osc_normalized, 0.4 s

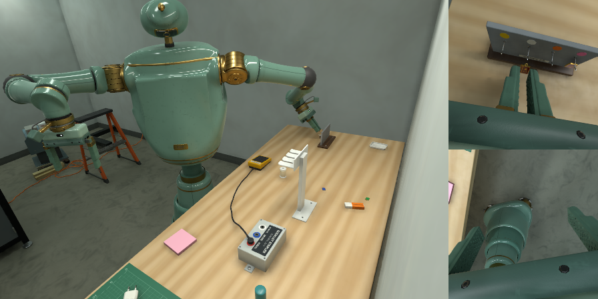R 445 -241 283, 0 0 -100, 0 -100 0, 110. L -205 658 61, 36 54 -76, 83 -55 0, 11. Base. Camera 1116 243 639, -89 -6 -45, -2 100 -9

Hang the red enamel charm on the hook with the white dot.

[0.000, 0.000, 0.000, 0.000, 0.000, 0.000, -1.00, 0.008, 0.010, -0.010, 0.000, 0.000, 0.000, 0.88, 0.000, 0.000, 0.000]
